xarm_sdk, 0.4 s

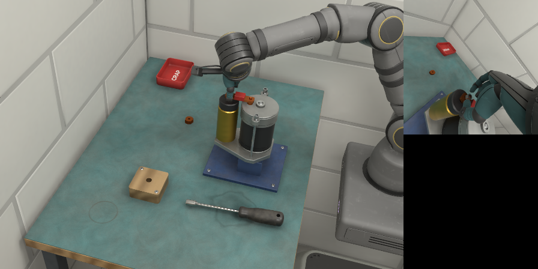R 482 37 203, -2 -5 -100, 8 -100 4, 11, tips 14 23 90, 15 56 92, 5 37 62. Base. Camera 320 977 901, 18 -73 -66, -96 -27 4
arm.set_servo_cartesian([481.7, 36.7, 203.1, 177.5, 1.5, 4.7])
arm.set_gripper_position(118)
arm.move_thumb(14.1, 22.6, 90.3)
arm.move_index(14.5, 55.9, 91.8)
arm.move_middle(5.2, 37.0, 61.8)
base.move(0.0, 0.0, 0.0)

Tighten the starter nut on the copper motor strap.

arm.set_servo_cartesian([482.2, 36.8, 224.9, 177.5, 1.5, 4.7])
arm.set_gripper_position(122)
arm.move_thumb(13.8, 22.0, 90.2)
arm.move_index(14.4, 55.9, 91.8)
arm.move_middle(5.2, 37.0, 62.5)
base.move(-0.1, 0.2, 0.0)
